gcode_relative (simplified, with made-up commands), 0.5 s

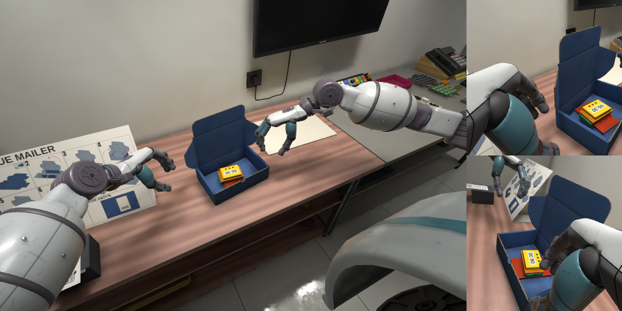R 636 -28 149, -15 32 -94, 60 78 17, 47, tips 22 25 153, 30 91 154, 6 93 154. L 653 342 169, -2 -51 -86, -91 37 -20, 52, tips 22 -22 153, 30 -94 155, 6 -94 155. Base. Camera 138 332 697, 67 -28 -69, -42 -91 -4

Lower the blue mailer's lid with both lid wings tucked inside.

T1 G91 G1 X63.1 Y-72.3 Z23.5 A12.7 B7.0 C-13.8 S51.6
T1 M100 (thumb) 0.0 -4.0 0.5
T1 M100 (index) 0.0 3.5 0.4
T1 M100 (middle) 0.0 1.0 0.5
T2 G91 G1 X61.5 Y-7.9 Z24.5 A5.0 B-7.4 C-16.1 S52.1
